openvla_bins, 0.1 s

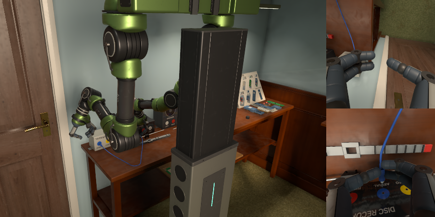R -152 187 1646, -8 97 22, -77 9 -64, 1, tips 0 -8 125, 12 9 130, -12 12 131. L -409 151 1308, -2 85 52, -78 31 -54, 21, tips 0 19 130, 12 -18 130, -12 -19 131. Base. Camera 820, 2 -93 -37

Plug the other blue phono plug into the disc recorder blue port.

127 127 130 128 128 128 0 128 128 128 128 128 128 128 128 128 128 128 128 128 128 128 42 128 128 128 128 128 128 128 128 128 128 128 128
